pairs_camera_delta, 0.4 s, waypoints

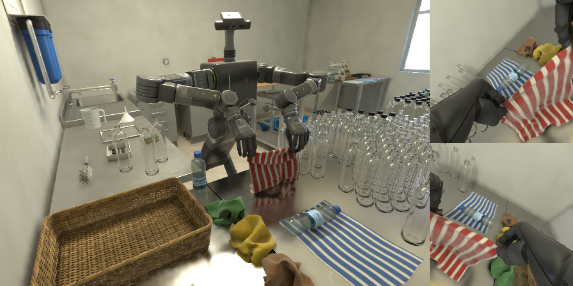R 136 39 890, 19 91 37, 35 29 -89, 0, tips 17 46 122, 21 58 126, 4 53 125, -12 49 121, -27 51 109. L 327 29 957, 4 94 33, -26 -31 91, 0, tips 14 -41 123, 20 -52 126, 3 -50 126, -13 -47 122, -28 -49 109. Base. Camera 604, -4 -92 -38

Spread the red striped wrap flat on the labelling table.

R: position x=-1 y=-19 z=-9 rotation rx=+0.0 ry=+0.0 rz=+0.1 thumb thumb_x=+0 thumb_y=+6 thumb_z=-2 index index_x=-1 index_y=-11 index_z=-4 middle middle_x=+0 middle_y=-2 middle_z=-1 ring ring_x=+0 ring_y=+0 ring_z=+0 little little_x=+0 little_y=+0 little_z=+0 | L: position x=+1 y=-21 z=-5 rotation rx=-0.4 ry=-1.6 rz=+0.2 thumb thumb_x=+5 thumb_y=-23 thumb_z=-11 index index_x=-1 index_y=+19 index_z=-8 middle middle_x=+2 middle_y=+10 middle_z=-5 ring ring_x=+0 ring_y=-1 ring_z=+0 little little_x=+0 little_y=-1 little_z=+0 | base forward=+0 left=+0 turn_left=+0.0
